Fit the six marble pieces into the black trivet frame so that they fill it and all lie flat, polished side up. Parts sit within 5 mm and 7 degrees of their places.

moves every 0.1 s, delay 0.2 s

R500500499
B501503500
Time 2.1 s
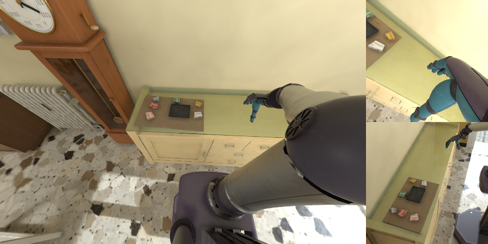C554 R587618353500600500506500600096t515488623i521606624m504606625r487607622l472604602e542526262

B505510500
B509520500
B514531500
B518540499
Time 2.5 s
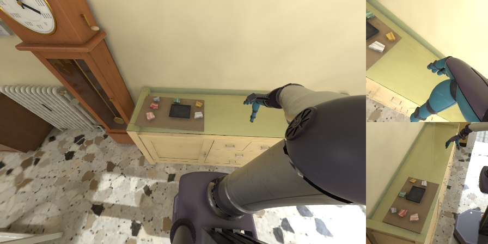C554 R586618353500600500506500600096t515488623i521606624m504606625r487607622l472604602e541526263

B523548499
B526555499
B528560500
B529563500
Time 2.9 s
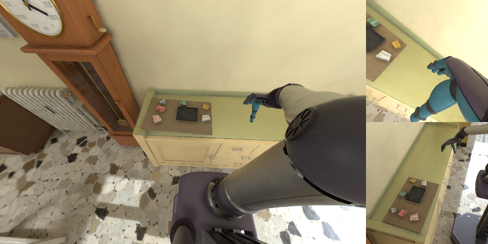C554 R586618353500600500506500600096t515488623i521606624m504606625r487607622l472604602e542526262

B529564500
B529564499
B528562499
R501499499 B527558499
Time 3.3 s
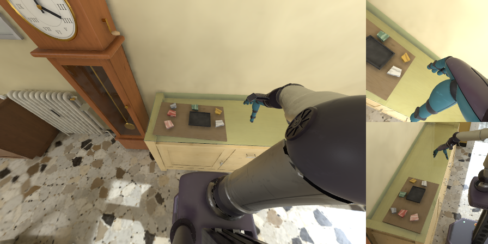C554 R587618353500600500506500600096t515488623i521606624m504606625r487607622l472604602e545526260

B524553500
B521546500
B517537500
B513527499
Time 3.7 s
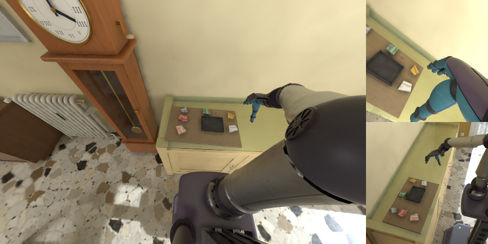C554 R587618353500600500506500600096t515488623i521606624m504606625r487607622l472604602e543526261

B508517499
B504508500
hold
hold
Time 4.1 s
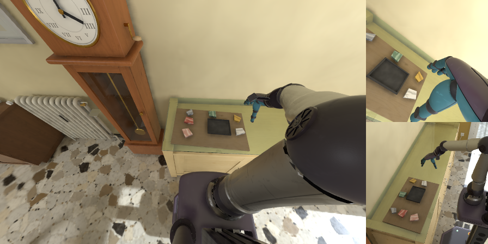C554 R587618352500600500506500600096t515488623i521606624m504606625r487607622l472604602e543526261

hold
hold
hold
Rr500499500
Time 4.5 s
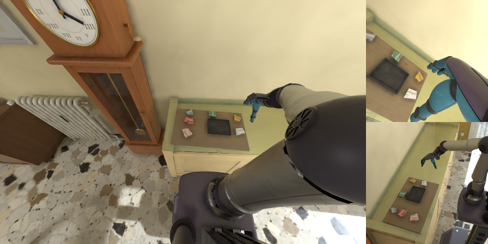C554 R587618353500600500506500600096t515488623i521606624m504606625r487607622l472604602e542526262

Ri501500500m501500500r500480501l501492504
Ri502500500m502500500r501448487l503463506
Ri502500500r502438457l507439486
Rr502460448l506448460
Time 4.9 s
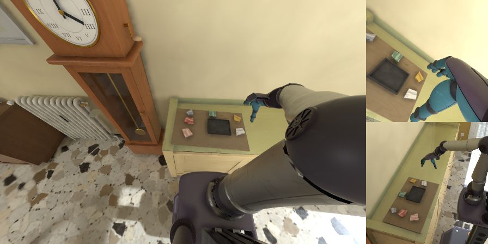C554 R587618353500600500506500600096t515488623i522605624m505606625r488580621l473590608e542526262

Rr502488462l504475456
Rr501499488l500497475
Rr500500498l500500492
Rr500500498l501500498
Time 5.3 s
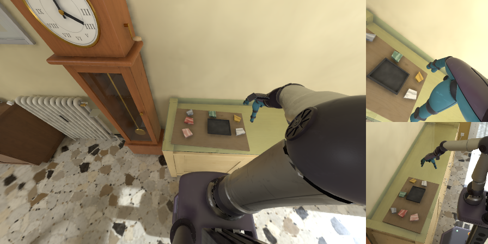C554 R587618353500600500506500600096t515488623i523606624m506606625r490540569l479538565e542526262

R500501503499498500500r500500497l500500496
R499502508499496500500l500501497
R497504517497491499500r500500499l500500498
R496505525496488499500l500500499
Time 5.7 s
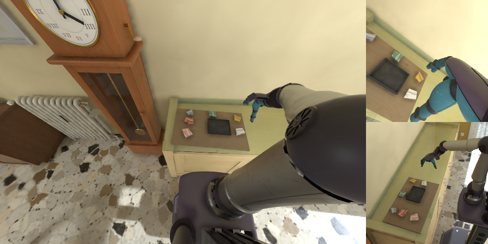C554 R587618353500600499505501600096t515488623i523606624m506606625r490540567l479539561e542526262

R495506533495484498500
R494508538495482497500
R493509541495480497500
R492509541495480496500
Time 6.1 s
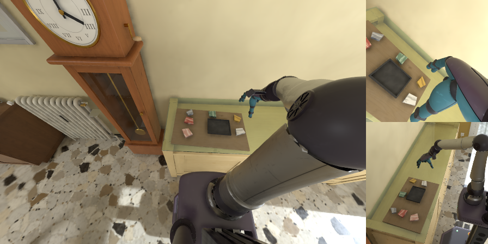C554 R585620362502600495490506599096t515488623i523606624m506606625r490540566l478539559e547527270

R492509541494479496500
R492508540495479496500
R493509540495479495500
R493508540496480495500
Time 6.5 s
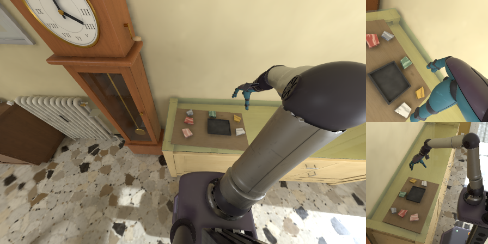C554 R583624378509599488465514592096t515488623i523606624m506606625r490540566l478539559e556532287

R492509540496480495500
R492508539496480495500
R492508536497481495500
R494507531498484495500
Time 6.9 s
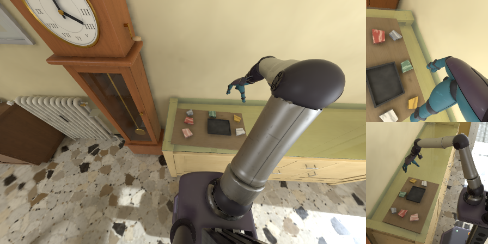C554 R581627391518597486445522580096t515488623i523606624m506606625r490540566l478539559e560539301

R495505523498488496500
R497503515499492498500
R498501508499495499500
hold
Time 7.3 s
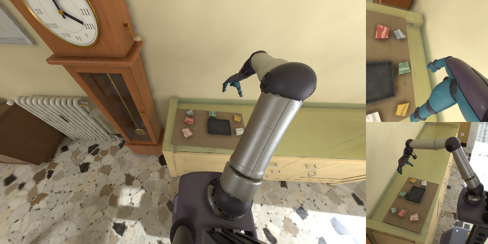C554 R579629401525596487434527570096t515488623i523606624m506606625r490540566l478539559e562545310

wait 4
R501499498
hold
hold
R503504495501502501500t500511501i500485501m500488500
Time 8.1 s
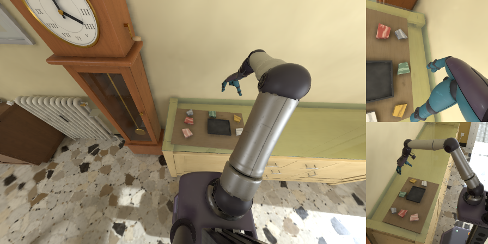C554 R579629402526596487432527568096t515488623i523606624m506606625r490540566l478539559e562546311

R507511491501504501500
R513522484502508503500t500513501i501488500m500488500
R519531480503511504500t500511500m500489500
R525541474504514506500t500505500i500496500m500495500
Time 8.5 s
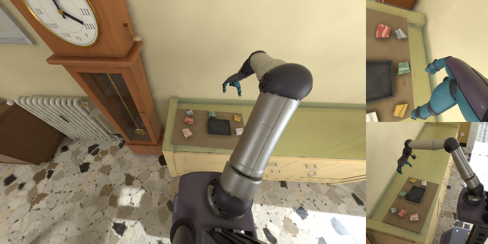C554 R580630400525596487433527570083t515497624i523593626m506597625r490540566l478539559e563546310

R528548470505516506500t500505500m500495500
R530552467505517506500t500510500i499494500m500495499r500500499
R530553466505517506500t500502500i500499500m500498500
R530553466506518506500
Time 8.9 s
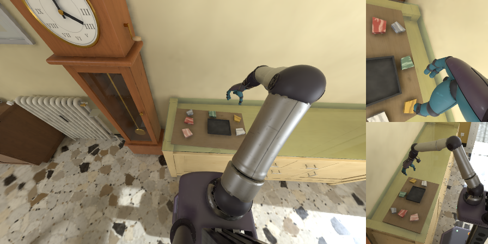C554 R587643393517598488443520580067t515506624i524587625m506588625r490540566l478539559e568545307

R530554467506518506500
R530554466507518505500
R530553467506517505500
R527548469506515504500e551526478
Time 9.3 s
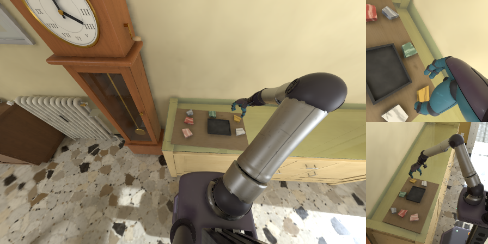C554 R597661382508599491460511591062t515508624i524586625m506586625r490540566l478539559e579548303

R523541473506513503500e548528476
R517531479505510502500e539524477
R512521485503508502500e529520481
R506511492e517512488
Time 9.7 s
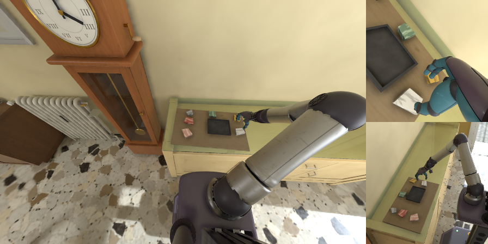C554 R606679372502600498477503597063t515508624i524586625m506586625r490540566l478539559e596557296

R502505497501502500500e508506495
Re502502499
R499499499
hold
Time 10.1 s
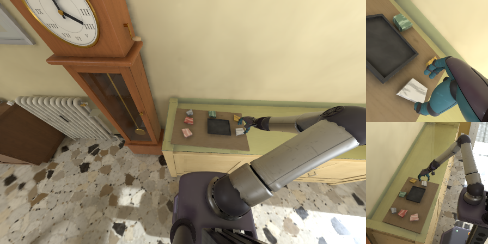C554 R609684369500600500484500599063t515508624i524586625m506586625r490540566l478539559e603562292

hold
hold
hold
R498499499
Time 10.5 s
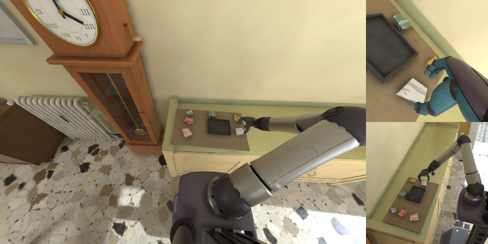C554 R609684369500600501484499599063t515508624i524586625m506586625r490540566l478539559e603562291

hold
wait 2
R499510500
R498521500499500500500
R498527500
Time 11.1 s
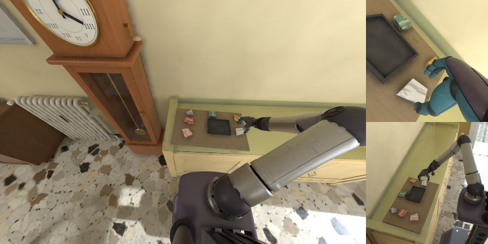C554 R609684369500600501484499599063t515508624i524586625m506586625r490540566l478539559e603562291

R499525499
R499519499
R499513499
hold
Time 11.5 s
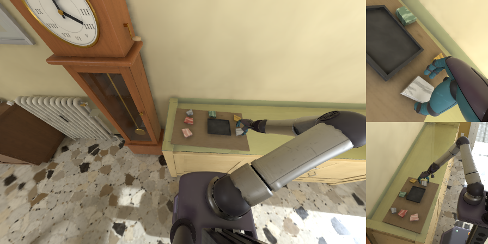C554 R608693369500600499484501599063t515508624i524586625m506586625r490540566l478539559e607568292

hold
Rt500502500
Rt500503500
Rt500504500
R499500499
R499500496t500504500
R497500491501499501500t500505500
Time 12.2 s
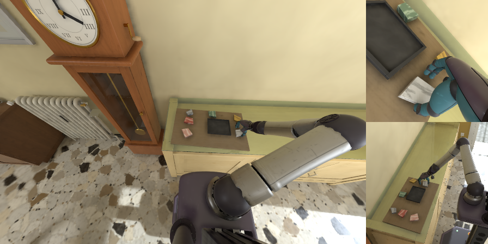C554 R608695369500600500484500599065t515506624i524586625m506586625r490540566l478539559e609571293

R497499489
R497499491
Rt500502500
Rt500498500
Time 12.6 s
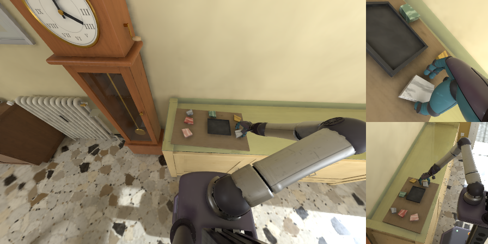C554 R608695367499600500483500599061t515509624i524586625m506586625r490540566l478539559e611572290

hold
hold
R497499497500494499500
R494499495500489499500
R494499495500489499500
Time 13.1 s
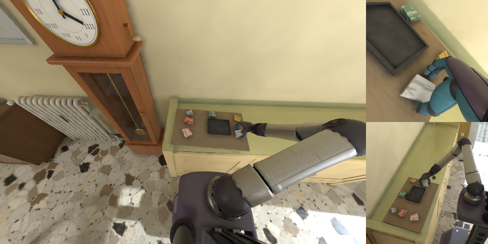C554 R608695366499600500483500598062t515508624i524586625m506586625r490540566l478539559e611572289

hold
hold
hold
hold
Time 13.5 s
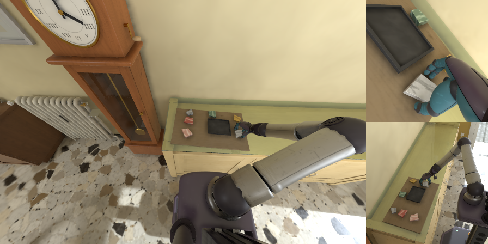C554 R606695365500600500472500596062t515508624i524586625m506586625r490540566l478539559e610571290

Rt500505500i500495500m500495500
hold
Rt500505500i500495500m501495500
Rt500504500i500495500m501495500
Rt500504500i500495500m500495500
Rt500504500i500495500m500495500
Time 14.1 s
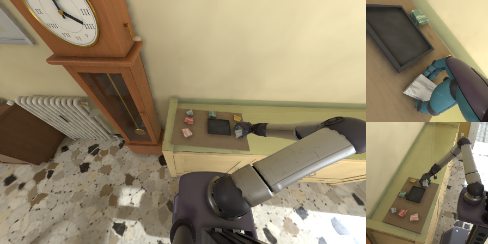C554 R606695365500600500472500596053t515513624i524581625m506581625r490540566l478539559e610571290

Rt500499500i500495500m500495500
Rt500499500i500499500m500499500
Rt500506499i500498499m500498499
Rt501514498i500497499m500497498r500500498l501501498
Rt501516498i499494499m500494498r500500497
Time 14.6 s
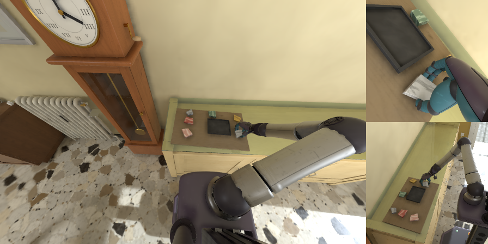C554 R606695365500600500472500596045t515515624i524576625m506575625r490540566l478539559e610571290

R499499499r500500497l501501497
Rt501514498i499492499m499492498r500500497
Rr500500497l500500498
Rr500500497l500500498
Rm500493499r500500497l500500498
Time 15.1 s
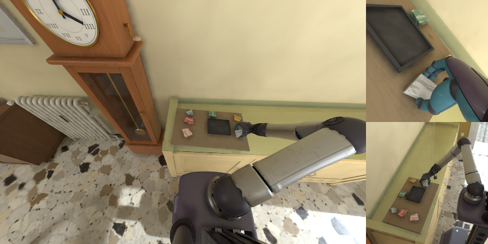C554 R606695365500600500472500596044t515517624i523576625m506575625r490540562l479540556e610571290

R499496499
R499492499r500501498l500501498
R498485499500501500500
R495478500500504500500
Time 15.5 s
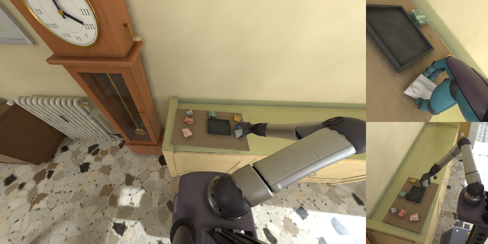C554 R606695365500600500472500596043t515517624i523576625m506575625r490540559l479540554e610571290

R491474501500510500500r499501499l500501498
R486475502500516500500
R481479503500522500500
R477486503500526500500r500501499
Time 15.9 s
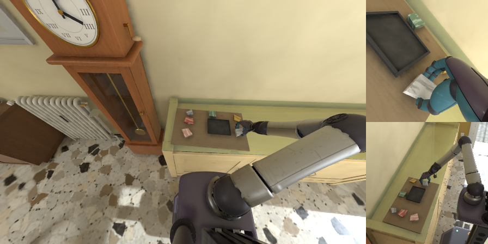C554 R605689365500600500476500597043t515517624i523576625m506575625r490541557l478541552e607566289

R474492503500529500500e519516480
R474496502499530500500e524527485
R474497503500531499500e520528496
R474497503500531499500e511524510
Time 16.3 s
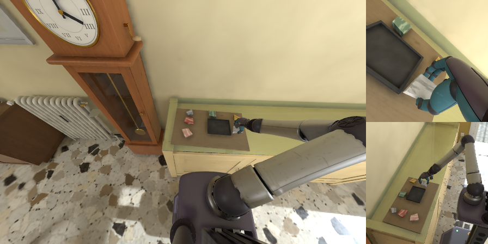C554 R598684367500600500505500600043t515517624i523576625m506575625r490542556l478542551e609564283

R473498504500531499500e503519522
R473498504500531499500
R473499504500531499500
R474499504500531499500
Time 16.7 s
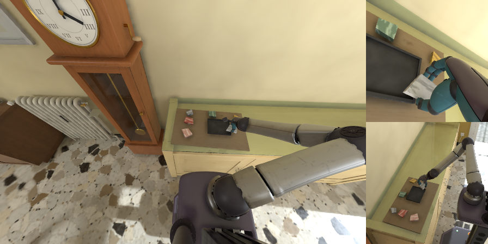C554 R588683369500600500544500590043t515517624i523576625m506575625r490542556l478542551e613574287

R474499504500531499500e485513542
R474499504500531500500
R474499503500531500500
R473499503500531500500
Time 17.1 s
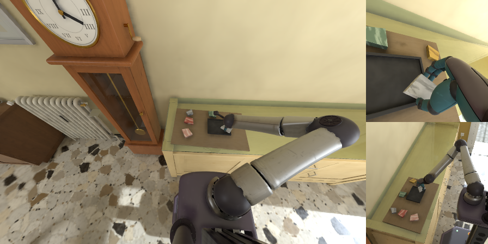C554 R580683370500600500574500568043t515517624i523576625m506575625r490542556l478542551e609578301

R473499504499531499500
R473499504499531499500e476518538
R474499504499531499500
R474499503500531500500
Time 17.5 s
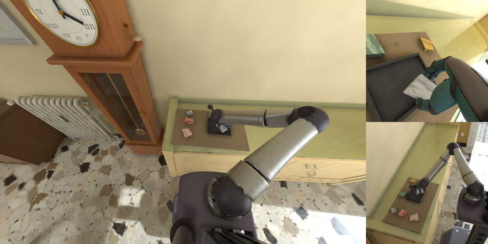C554 R572683372500600500591500541043t515517624i523576625m506575625r490542556l478542551e603581311

R475500503500529500500
R477502503500526500500
R482503502500521500500
R487505502500516500500
